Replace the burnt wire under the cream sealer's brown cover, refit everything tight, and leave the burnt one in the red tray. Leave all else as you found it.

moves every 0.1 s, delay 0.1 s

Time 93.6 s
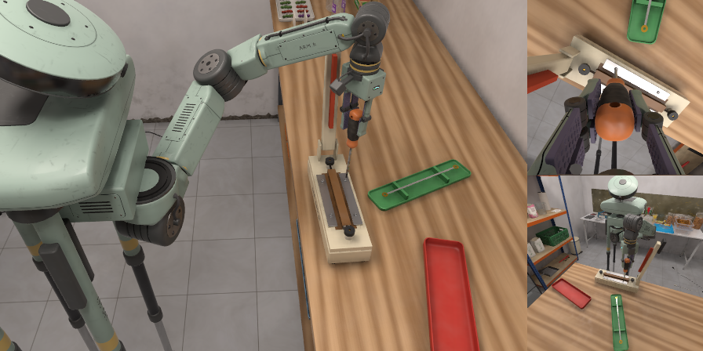C543 R553664468500600500546500411031e473641487

R501499496500556500500e501499499
R501500496500556500500e501500499
R500500497500556500500e500499499
R499500497500556500500e499499500
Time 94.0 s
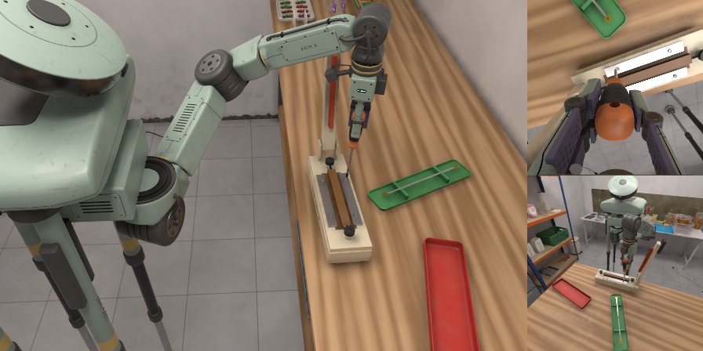C543 R553664466500600500462500407031e474642486

R498500497500557500500e501503501
R497499497500556500500e497500501
R497500498501556500500e498500501
R497500498501557500500e496499501
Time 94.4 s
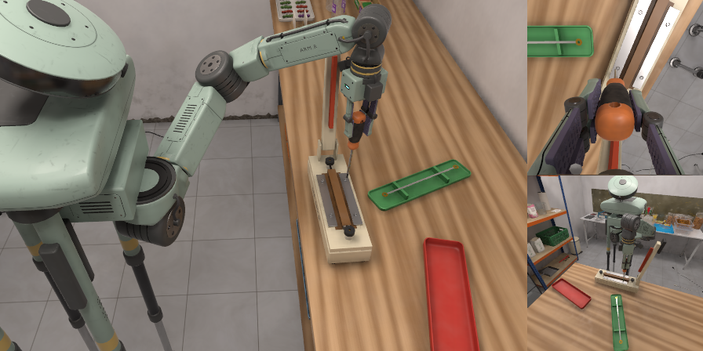C543 R553664465500600500406500467031e474642486

R497500499500557500500e498500501
R497499500500557500500e495497501
R496500501500556500500e496499501
R496500502500555500500e497502502
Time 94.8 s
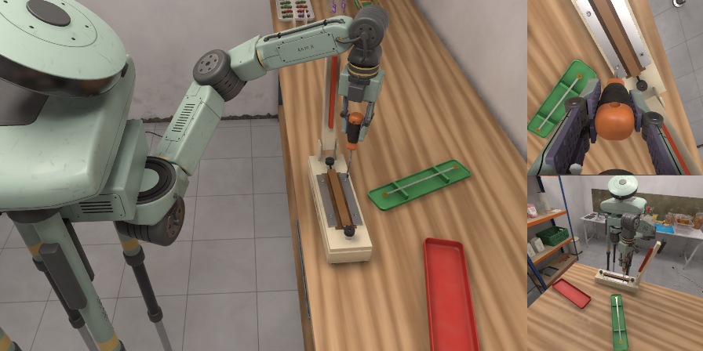C543 R551664464500600500414500551031e473641487

R497501502500553500500e497500501
R499504501500533500500
R500507500500508500500
R501506499500478500500e497495499
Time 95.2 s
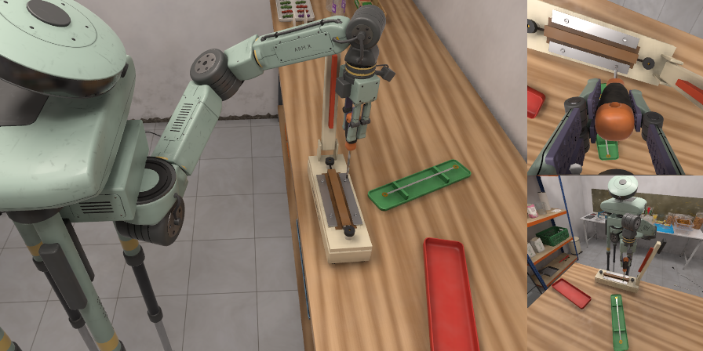C543 R550664465500600500467500594031e471642488

R503504499500455500500e495487496
R504504499500445501500e497490496
R504504500499443500500e498493497
R504504500500442500500e496490496
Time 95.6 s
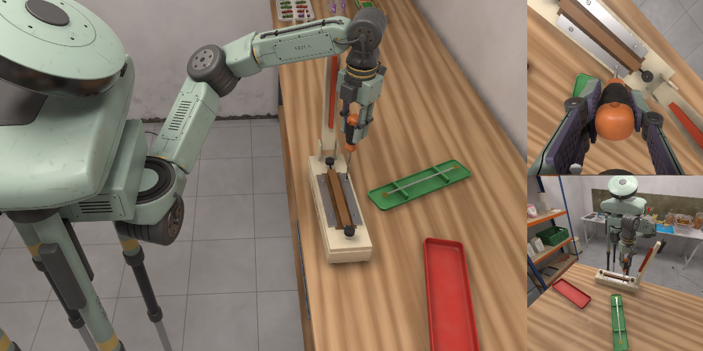C543 R551665464500600500423500564031e470638486

R504504501500441500500e495487494
R504504502500443500500e499496498
R504504503500443500500e500498499
R503504503500442500500e500500500
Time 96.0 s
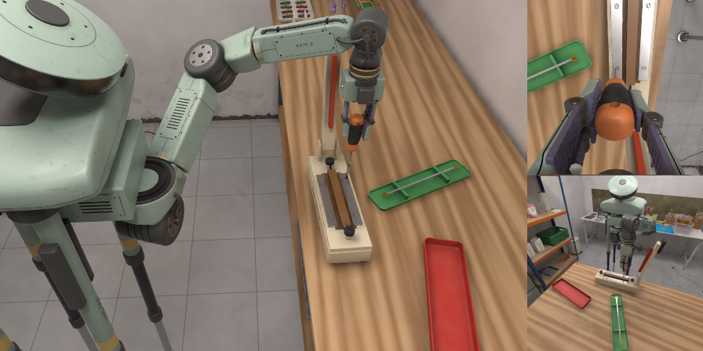C543 R552665464500600500401500484031e470634484

R502504504501442500500e499500500
R502504504501442500500e500502501
R501504505500441500500e498499500
R500504505500441500500e498502502
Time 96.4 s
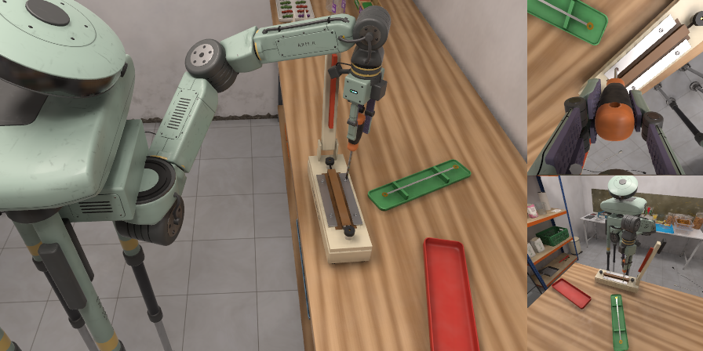C543 R553665466500600500447500415031e470634484

R500504505501443500500e498502502
R499504504501443501500e499505503
R498504504501442501500
R497504504501441501500e497502502
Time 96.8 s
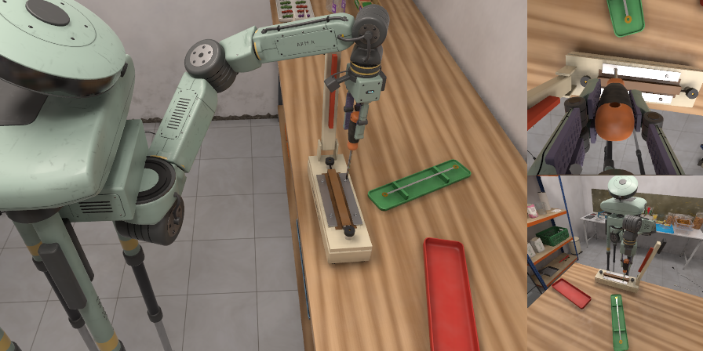C543 R553665467501600499529499404031e469634484

R497504503500442501500e497502502
R497504502500442501500e497503503
R496504501501443501500e497501502
R496504500501442501500e498505503
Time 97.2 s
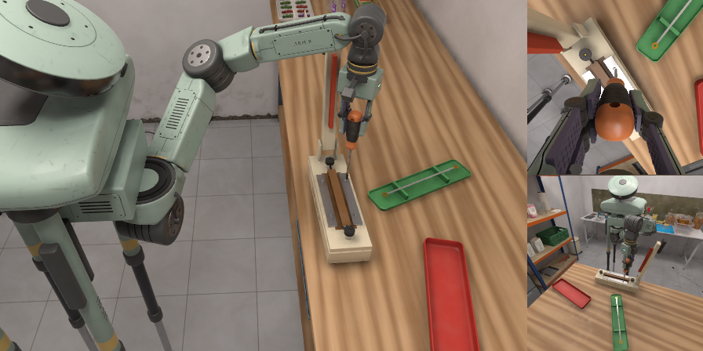C543 R552665468501600499595499470031e468635485

R497503500500446501500e499503502
R498500500500465501500
R499496500500491501500
R501495501500521500500
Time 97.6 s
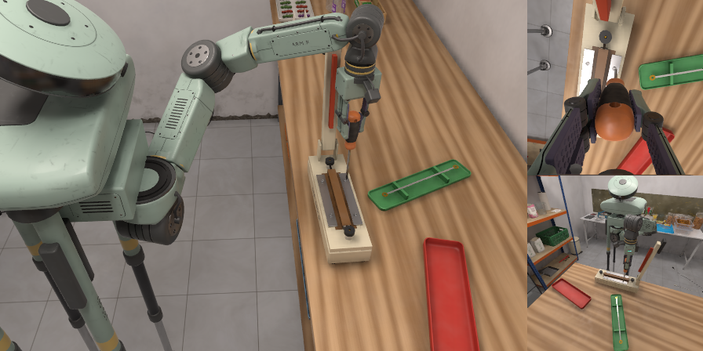C543 R550665468500600500595500530031e467635485

R503497501500545500500e508509502
R504500501500554500500e507507501
R504499500501555500500e508509501
R503499500501557500500e510511502
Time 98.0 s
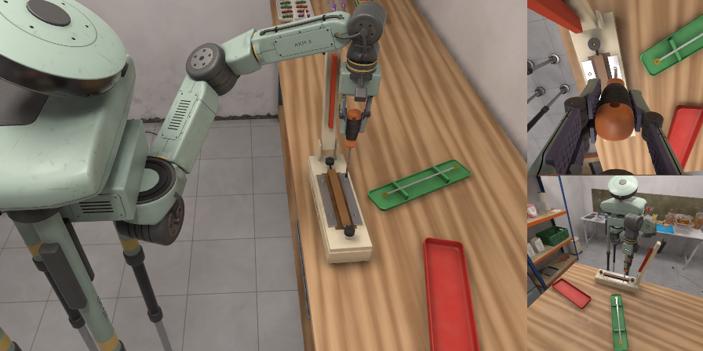C543 R551664468500600500597500476031e470637486

R503500499500557500500
R503500498500557500500e508508501
R503500497500556500500e502498498
R502500497500556500500e500496498
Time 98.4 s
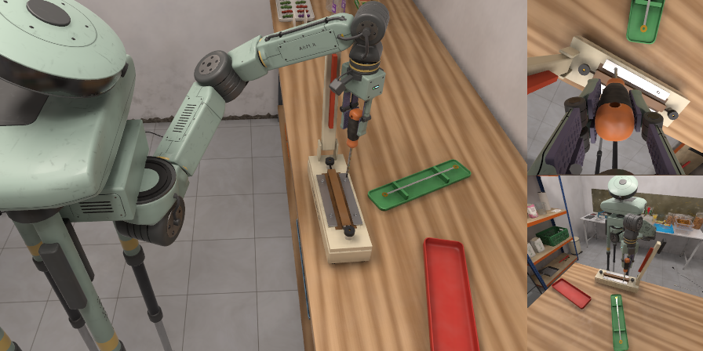C543 R553663468500600500545500411031e474642487

R501500497501556500500e503502500
R501500496501557500500e501499499
R500500496500557500500e501499499
R499499497500556500500e497499500
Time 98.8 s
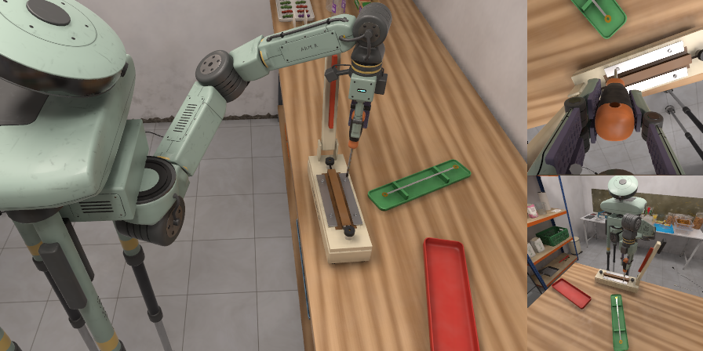C543 R554664466500600500462501408031e474641486

R498500497500556500500e499499500
R497500497500555500500e499500501
R497500498500557500500e498499501
R497500499500556500500e499501501
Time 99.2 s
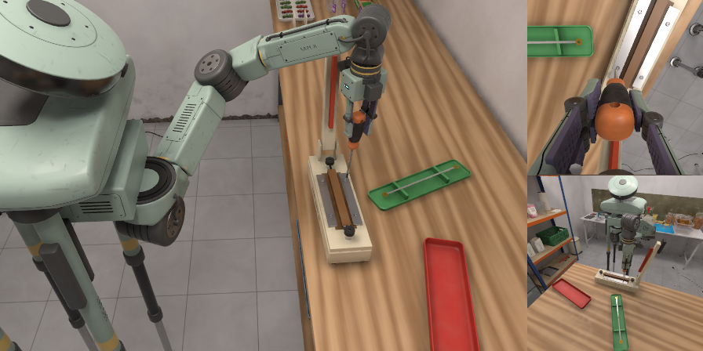C543 R553663465500600500405500468031e474641486

R497500499501557500500e497498500
R497500500501557500500e498502502
R496499501500556500500e497499501
R497500502500557500500e497501502
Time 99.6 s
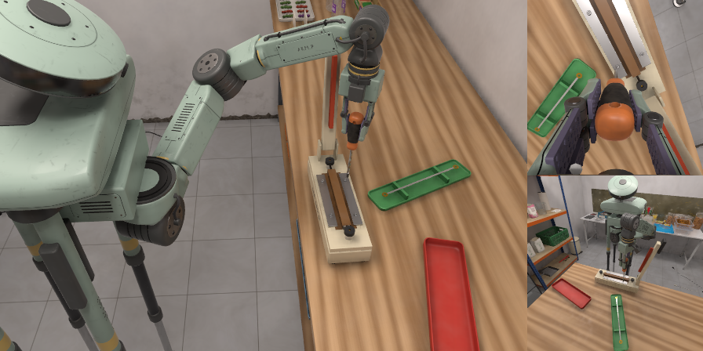C543 R551663464500600501413500550031e473641487

R497500502500552500500e498502502
R498500501500533500500
hold
hold
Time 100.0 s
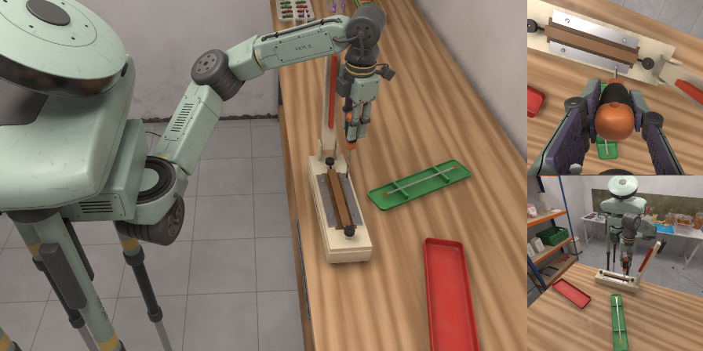C543 R550664465500600500467500594031e472642488

hold
R500504500e498499500
R500508500500497500500
R501506499500477500500
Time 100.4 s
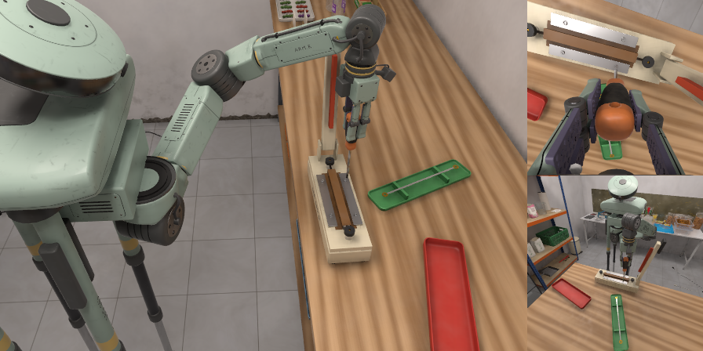C543 R550664465500600500468500595031e472642488

R503504498500455500500e496489496
R504504499499444500500e495484494
R504504500499443500500e494485494
R504504500500443500500e495485494
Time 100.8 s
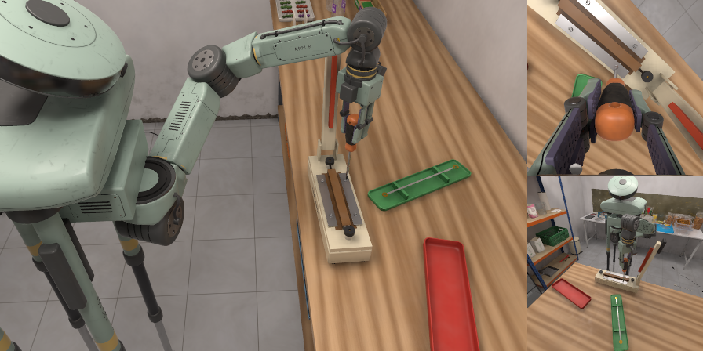C543 R551665464500600500423500564031e470638486

R505504501500442500500e498492496
R504504502500441500500e500497498
R504504502500442500500e501501500
R503504503500443499500e500501501
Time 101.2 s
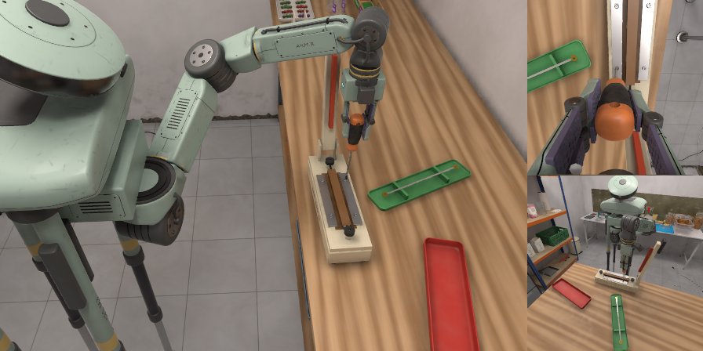C543 R552665465500600500401500483031e470634484

R503504504500442499500e500502501
R502504505500443500500e499501501
R501504504501443500500e499502502
R500504504501442500500e497501502
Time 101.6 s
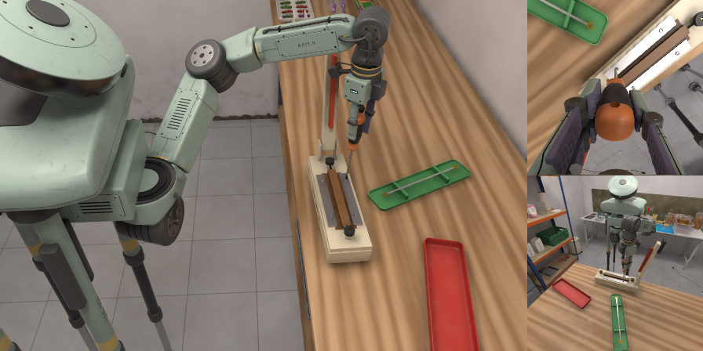C543 R553665466500600499447499415031e470634484

R499504505501442500500e498502502
R499504505500443500500e497500501
R498504504500443500500e498504503
R497503503501442501500e498504503
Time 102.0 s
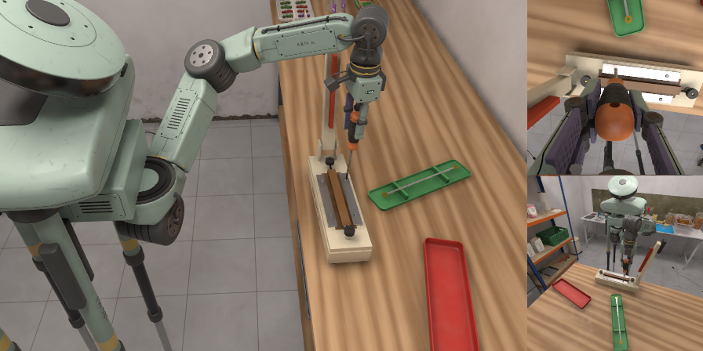C543 R553665467501600499540499409031e469635485

R497503502501444501500e498503503
R497503502500443501500
R496503501500443501500e498501501
R496503500500442501500e498504502
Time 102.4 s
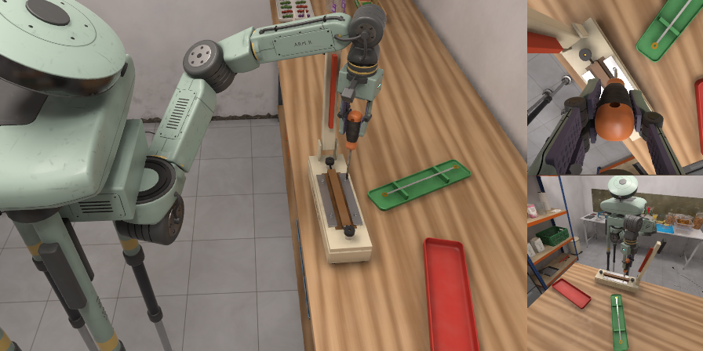C543 R552665468501600499592499460031e468634485

R497503499500446501500e499504502
R498499500500466501500
R499496501500492501500
R501495501500521500500
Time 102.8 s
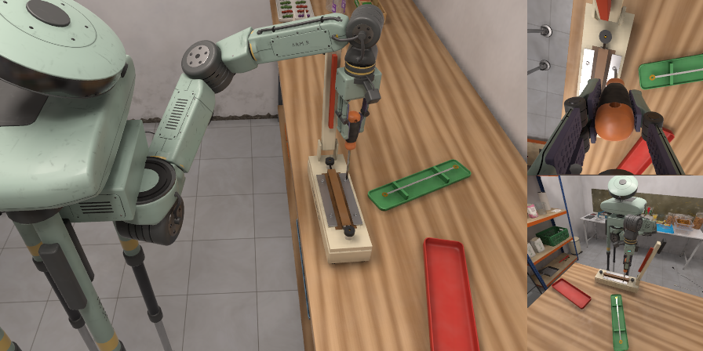C543 R550665468501600500596499529031e467635485

R503497501500544500500e507507502
R503499501500555500500e508508502
R504499500501556500500
R503500499501557500500e511512502
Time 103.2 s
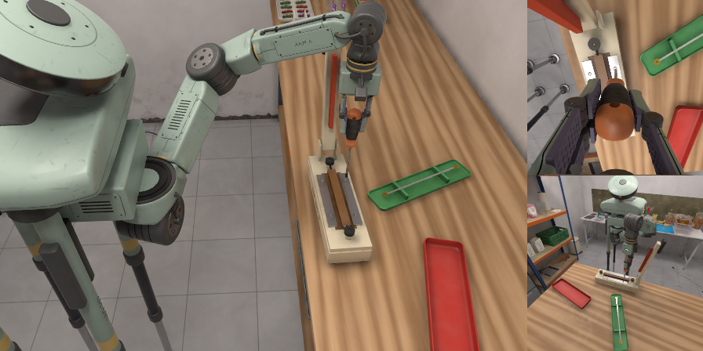C543 R551663468500600500597500476031e470638486

R503500499500556500500
R503500499500557500500e504501499
R503500498500557500500e502498498
R502499497501557500500e501496498
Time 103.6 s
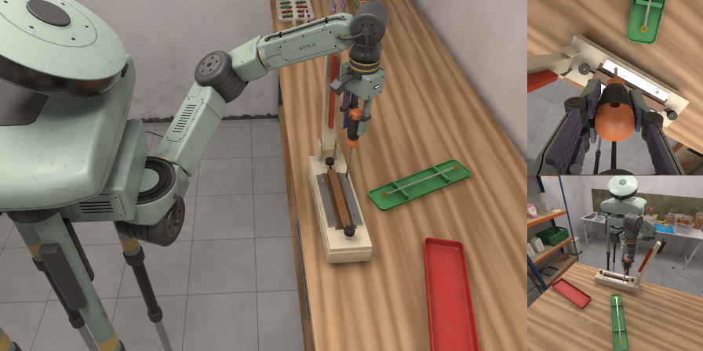C543 R553663468500600500546500411031e474642487

R501500496500557500500e501499499
R500500496500556500500e503503500
R500500496500556500500e500499499
R499500496500557500500e501500500
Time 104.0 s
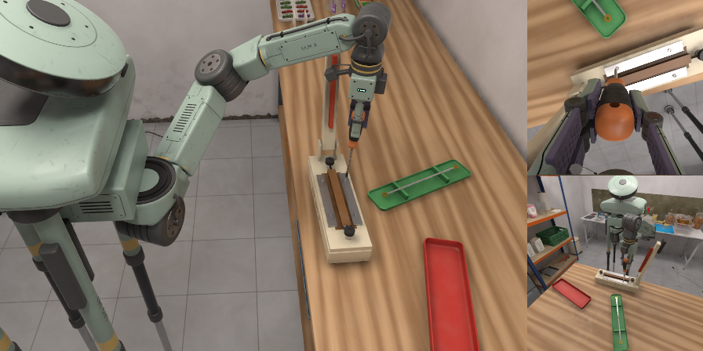C543 R553663466500600500463500407031e474642486

R498499497500556500500e498498500
R498500498500557500500e499500501
R497500498501556500500e498499501
R497500498500556500500e497499501
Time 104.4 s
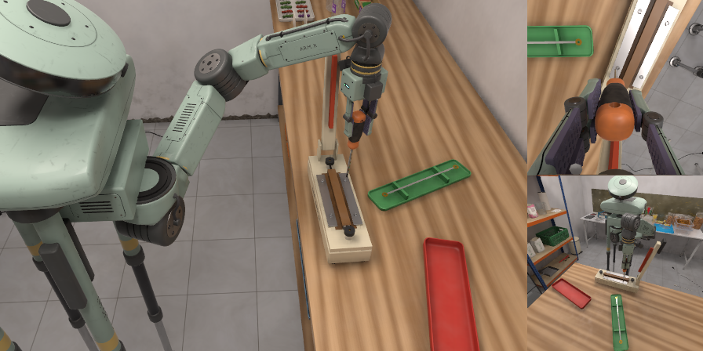C543 R553663465500600500402500478031e474641486

R497500499500556500500e498501501
R497500501500556500500e496500501
R496500501500557500500e498503502
R496499501500557500500e496499501
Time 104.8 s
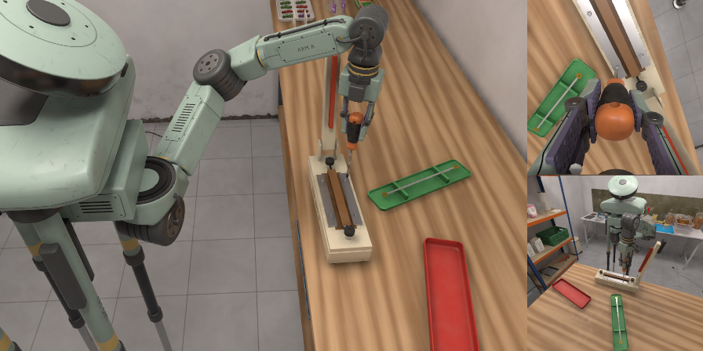C543 R551664464500600500413500550031e473641487

R498500502500552500500e497500501
R499504501500533500500
R500508500500508500500
R501506499500479500500
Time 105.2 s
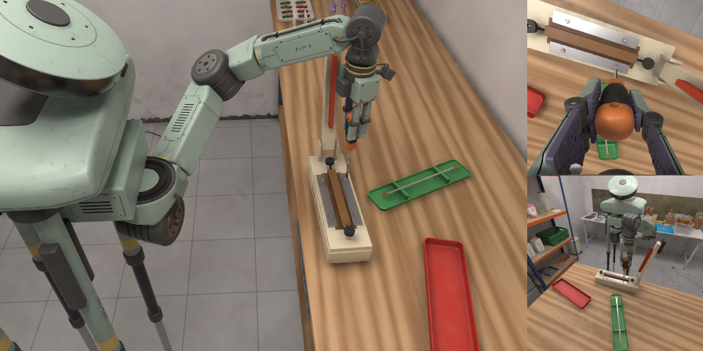C543 R550664465500600500467500594031e472642488

R502503499500455500500e495489497
R504503499500445500500
R504503500500443500500
R504503500500442500500
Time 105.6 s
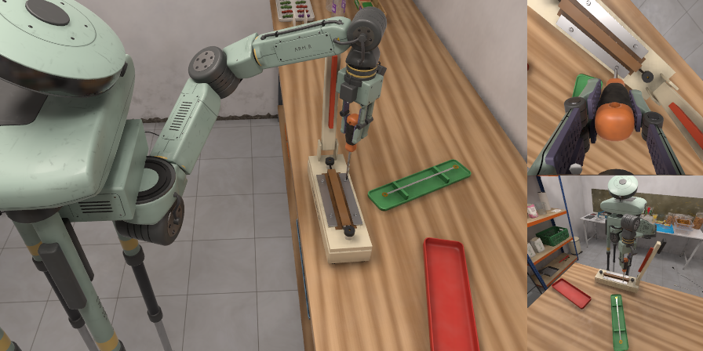C543 R551665464500600500417500555031e471638486

R504503501500443500500e495486494
R504503502500443500500
R504503503501441500500e498495497
R503503503501443500500e499498499
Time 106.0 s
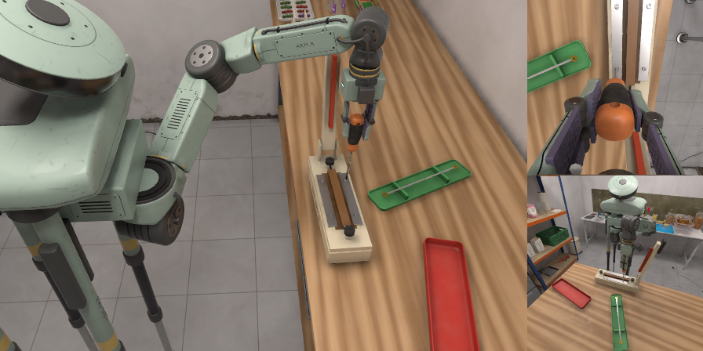C543 R552665465500600499401500483031e470634484

R502503504501442500500e500501501
R501503505501442500500e498500501
R501503505501443500500e499502501
R500503505501443500500e498500500
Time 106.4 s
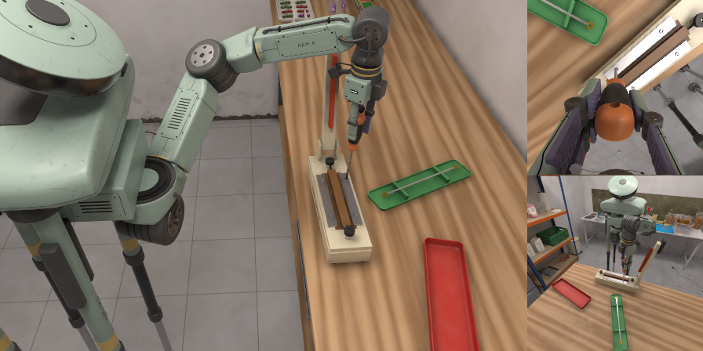C543 R553665466500600499457499410031e470634484

R500503505501443500500e498501501
R499503505501442500500e498503503
R498503504501442500500e498502502
R497503503501442500500e496501502
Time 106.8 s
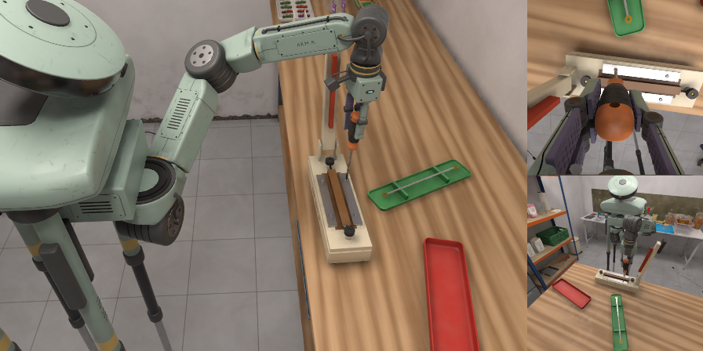C543 R553665467500600499529499404031e470634484

R497503503501443501500e496500501
R497503502500442501500e498503502
R496503501500442501500
R496503500500443501500e498503503
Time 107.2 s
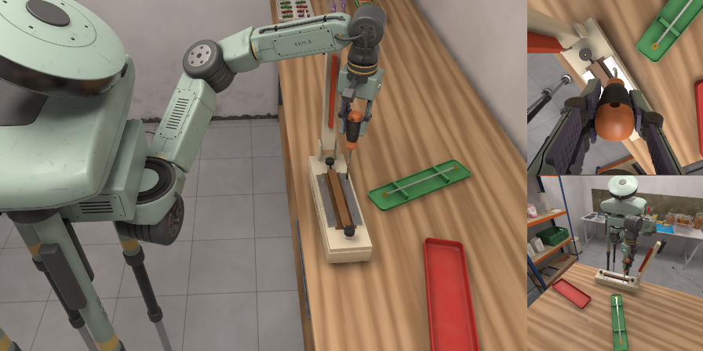C543 R552665468501600499596499471031e467634485

R496503499500447501500e499502502
R498503500500467501500
R499503500500487501500
hold
